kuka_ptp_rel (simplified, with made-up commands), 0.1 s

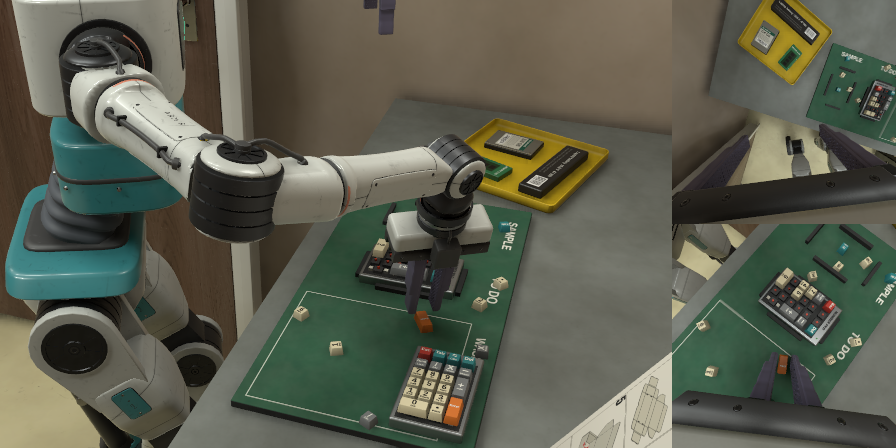R joints 89 65 -101 96 -78 72 -66, 456 -314 847, -2 25 -97, 100 6 0, 24. L joints 115 35 -92 86 -70 104 -127, 480 180 1100, 0 0 -100, 0 -100 0, 128. Torso joints 342. Base. Camera 182 -1251 1580, 13 84 -53, 99 -15 1

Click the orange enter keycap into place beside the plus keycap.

R: PTP_REL {A1 -0.73, A2 -0.20, A3 -0.15, A4 -0.34, A5 -0.25, A6 -0.74, A7 -0.26}
L: PTP_REL {A1 -0.01, A2 -0.04, A3 -0.01, A4 -0.05, A5 0.00, A6 0.00, A7 -0.01}
